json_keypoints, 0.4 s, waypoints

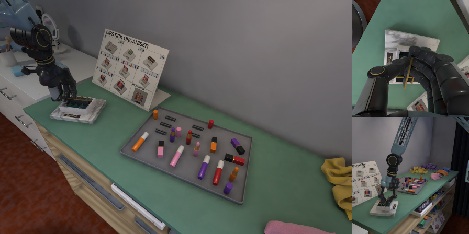R 626 283 81, 16 8 -98, 86 49 18, 0, tips 0 -12 175, 30 5 176, 0 11 179, -30 8 178. Camera 224 -422 581, 70 30 -65, 45 -89 8
{"arm": {"points": [606.6, 273.7, 199.4, 617.2, 278.1, 79.5, 634.3, 287.8, 83.1], "thumb": [0.0, -12.0, 175.4], "index": [30.3, 4.8, 176.1], "middle": [0.0, 10.9, 178.6], "ring": [-30.3, 7.7, 178.0]}}

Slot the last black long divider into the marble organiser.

{"arm": {"points": [606.4, 273.5, 199.4, 616.1, 277.5, 79.3, 635.6, 288.6, 83.4], "thumb": [0.0, -13.4, 175.4], "index": [30.3, 6.8, 176.1], "middle": [0.0, 12.6, 178.9], "ring": [-30.3, 10.5, 178.1]}}
